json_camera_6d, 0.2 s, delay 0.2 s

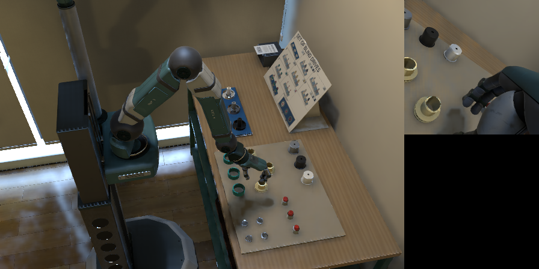R 201 164 1646, 1 69 73, 100 5 -7, 38, tips 15 20 125, 24 74 126, 6 73 125. Base. Camera 1434, -1 -69 -72
{"arm": {"position": [0.201, 0.164, 1.646], "rotation": [0.087, -0.724, 0.684, 0.996, 0.054, -0.070], "gripper": 0.038, "thumb": [0.015, 0.020, 0.125], "index": [0.024, 0.074, 0.126], "middle": [0.006, 0.073, 0.125]}, "base": [0.000, 0.000, 0.000]}

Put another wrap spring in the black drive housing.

{"arm": {"position": [0.212, 0.257, 1.601], "rotation": [0.281, -0.696, 0.661, 0.960, 0.195, -0.202], "gripper": 0.038, "thumb": [0.016, 0.020, 0.125], "index": [0.024, 0.074, 0.126], "middle": [0.006, 0.074, 0.125]}, "base": [0.000, 0.000, 0.000]}
